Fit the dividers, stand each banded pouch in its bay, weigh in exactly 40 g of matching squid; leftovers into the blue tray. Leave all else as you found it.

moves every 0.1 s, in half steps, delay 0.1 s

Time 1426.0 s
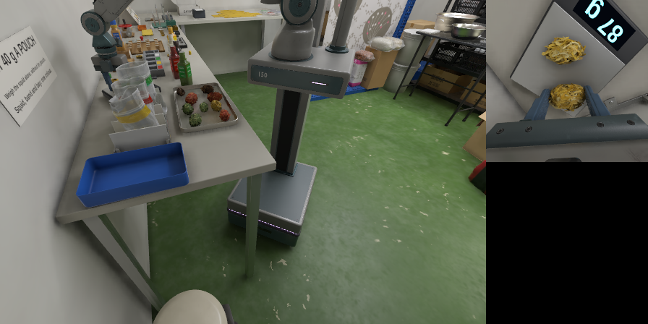C541 R380594462500600500600500501058e455492473

R503432501
R507402495500492500500
R514396487500482500500
R522394475500470500500
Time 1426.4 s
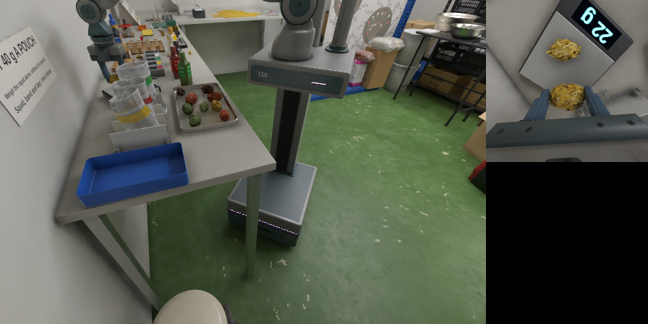C541 R380583462500600500600500502058e458485473

R529400466500464500500e536432502
R539412450500468500500e537434495
R547426438499474498500e539438485
R555440422499480498500e539442474
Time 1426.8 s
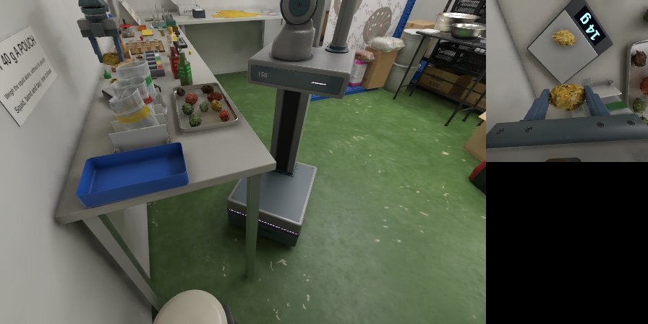C541 R386563455499600500597501524058e465470473

R559452414502484499500e537448469
R558462407502488499500
R556470402504488498500
R552478399506490499500
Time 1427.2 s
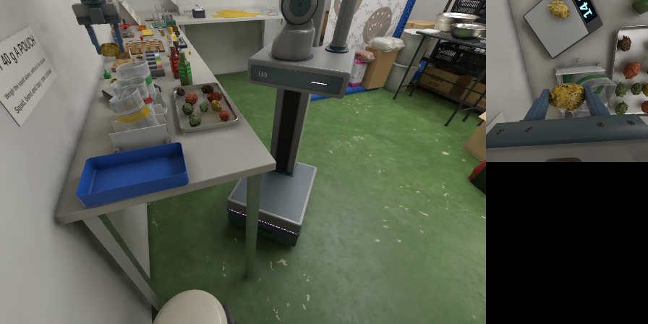C541 R398552438500600501593500536058e473459467

R549486396509494500500
R544492396511496500500
R544496394511494500500
R542500395511494500500
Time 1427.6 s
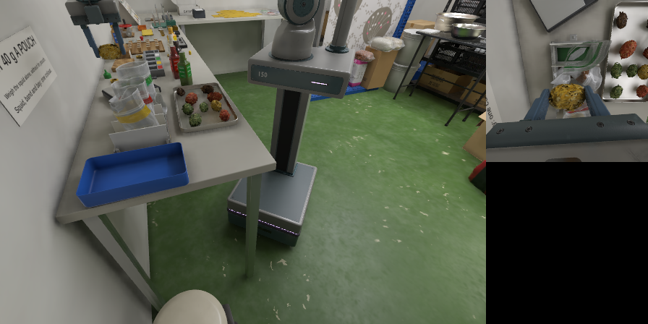C541 R408549418499600506591498541058e477456455

R542500395511494500500
R539504398513496499500
R534508402513496499500
R529514407513498499500
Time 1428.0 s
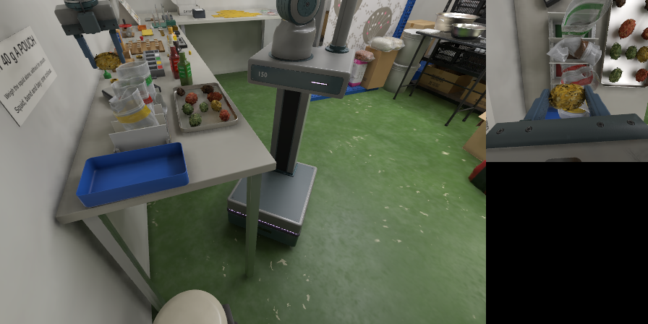C541 R416549396499599514590494544058e479459441

R527514412513498501500
R524518415513498501500
R523520416513498501500
R519520424513500501500
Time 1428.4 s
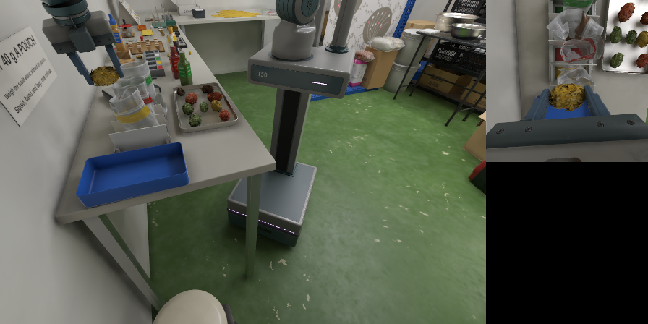C541 R422552378499597524589490545058e479468425

R518518436512500502500
R510510463506500499500
R505504487
hold
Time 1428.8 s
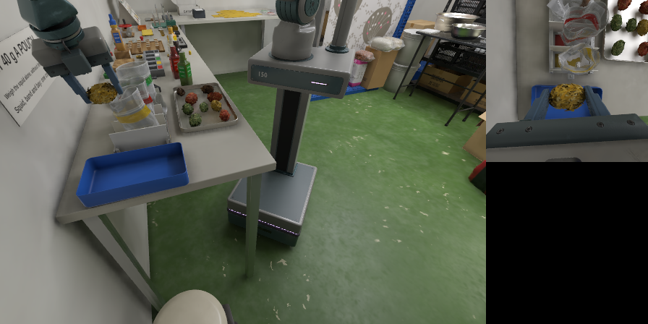C541 R425556365499595532589486544058e480480413

hold
hold
R499500522493500503500
R499502544485502505500
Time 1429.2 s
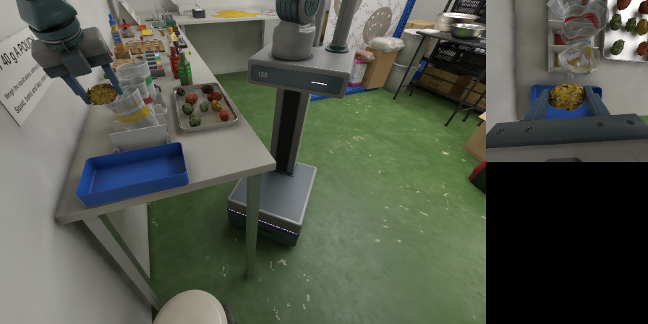C541 R425556365499595531589486544058e480480413

R503500562478502505500
R504504559478502505500
R504512549482502503500
R502518536486502504500
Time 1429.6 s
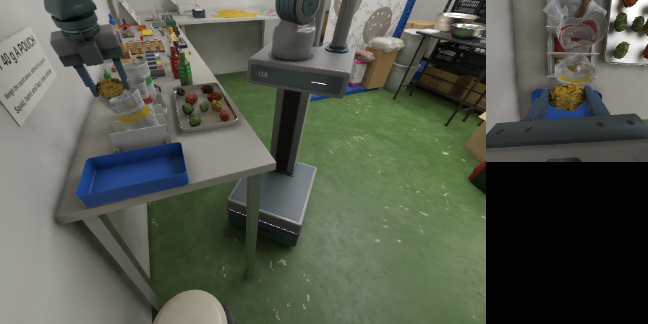C541 R426556374497598521589494544058e481465426

R499526522
R498530510
R497532503e486516502
R499526503
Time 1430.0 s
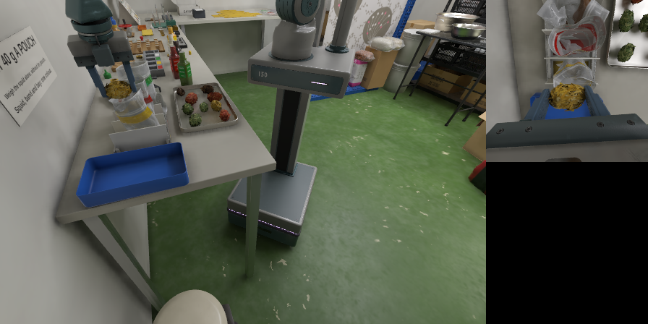C541 R426561381495599513590499544058e481462431

R500522504
R499522503
hold
hold
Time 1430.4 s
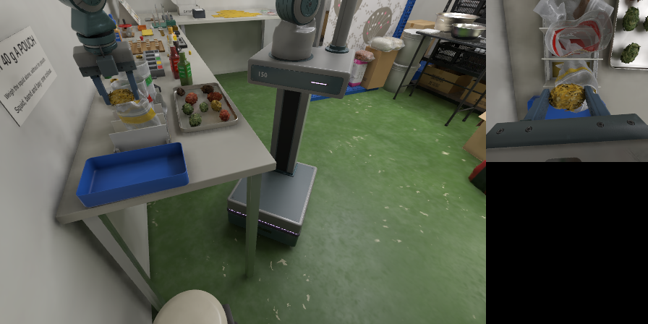C541 R426566381495599513590499544058e479464431

R500498500
hold
hold
hold
